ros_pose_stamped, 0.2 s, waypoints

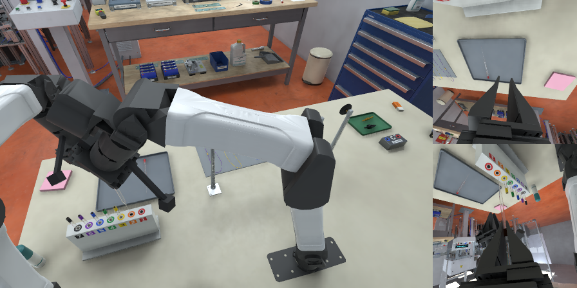R 235 121 247, 36 54 -76, -83 55 0, 6. L 376 214 153, 14 -20 -97, 23 96 -16, 21. Camera -82 -20 647, 68 -17 -72, -24 -97 0
right_pose: {position: {x: 0.2354, y: 0.1208, z: 0.2473}, orientation: {x: -0.444, y: 0.826, z: 0.163, w: 0.307}}
right_gripper: {position: 0.0064}
left_pose: {position: {x: 0.3762, y: 0.2139, z: 0.1532}, orientation: {x: 0.109, y: 0.987, z: -0.090, w: 0.080}}
left_gripper: {position: 0.0215}

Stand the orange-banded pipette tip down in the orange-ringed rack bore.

right_pose: {position: {x: 0.2349, y: 0.1189, z: 0.2373}, orientation: {x: -0.444, y: 0.826, z: 0.163, w: 0.307}}
right_gripper: {position: 0.0051}
left_pose: {position: {x: 0.3755, y: 0.2136, z: 0.1538}, orientation: {x: 0.109, y: 0.987, z: -0.090, w: 0.080}}
